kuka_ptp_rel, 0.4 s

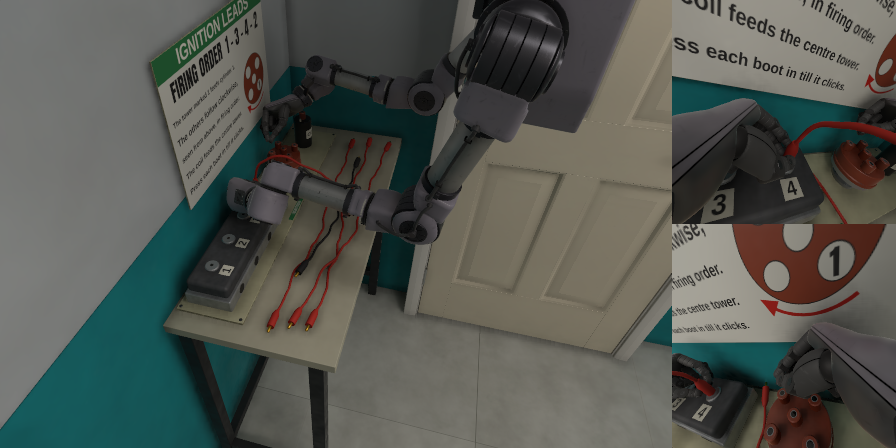R joints 26 1 70 51 -63 0, 622 -104 945, -9 76 -65, 99 13 1, 0, tips 14 45 123, 21 52 125, 5 48 124, -12 43 56, -28 40 51. L joints 10 -6 84 43 -48 8, 576 75 913, 13 -80 -59, -99 -13 -4, 9, tips 16 -36 123, 22 -61 125, 5 -58 126, -12 -43 55, -28 -40 51. Torso joints 573. Base. Camera 36 864 1647, 27 -68 -68, -93 -38 1

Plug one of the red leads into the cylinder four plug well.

R: PTP_REL {A1 0.57, A2 -0.04, A3 -0.71, A4 0.08, A5 0.18, A6 -0.24}
L: PTP_REL {A1 1.61, A2 -0.06, A3 0.02, A4 -1.17, A5 -0.85, A6 1.82}
L: GRIP(11.5)
L: SET_thumb({thumb_x -2.5, thumb_y 21.3, thumb_z 8.4})
L: SET_index({index_x 1.1, index_y -14.8, index_z 5.2})
L: SET_middle({middle_x 0.0, middle_y -13.3, middle_z 6.2})
